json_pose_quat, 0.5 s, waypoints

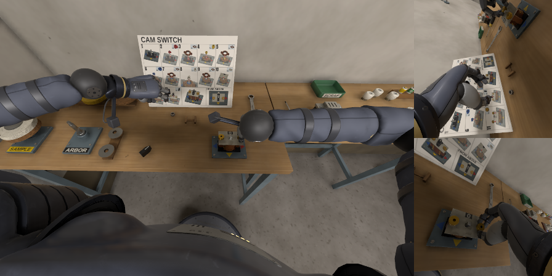R 450 -33 942, 0 0 -100, 100 -7 0, 13, tips 13 33 124, 25 62 125, 5 59 125, -10 43 56, -22 42 51. L 499 299 1012, 56 10 -82, -40 90 -16, 29, tips 15 -24 125, 24 -68 125, 7 -69 125, -10 -40 66, -21 -39 59. Head 14 56. Camera 120 17 1393, 54 13 -83, 24 -97 0
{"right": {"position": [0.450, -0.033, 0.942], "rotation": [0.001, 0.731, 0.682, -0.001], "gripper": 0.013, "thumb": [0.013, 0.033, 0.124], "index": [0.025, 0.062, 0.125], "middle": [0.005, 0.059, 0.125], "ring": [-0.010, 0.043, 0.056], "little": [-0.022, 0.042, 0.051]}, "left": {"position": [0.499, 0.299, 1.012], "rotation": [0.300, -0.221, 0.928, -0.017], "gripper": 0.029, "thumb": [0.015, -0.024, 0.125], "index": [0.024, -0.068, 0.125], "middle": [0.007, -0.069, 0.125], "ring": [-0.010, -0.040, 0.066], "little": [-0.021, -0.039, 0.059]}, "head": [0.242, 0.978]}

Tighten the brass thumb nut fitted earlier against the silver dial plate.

{"right": {"position": [0.450, -0.032, 0.944], "rotation": [-0.003, 0.444, 0.896, 0.001], "gripper": 0.028, "thumb": [0.013, 0.025, 0.124], "index": [0.025, 0.069, 0.125], "middle": [0.006, 0.069, 0.125], "ring": [-0.010, 0.042, 0.058], "little": [-0.022, 0.041, 0.052]}, "left": {"position": [0.498, 0.300, 1.012], "index": [0.023, -0.069, 0.126], "middle": [0.007, -0.069, 0.126]}, "head": [0.240, 0.978]}
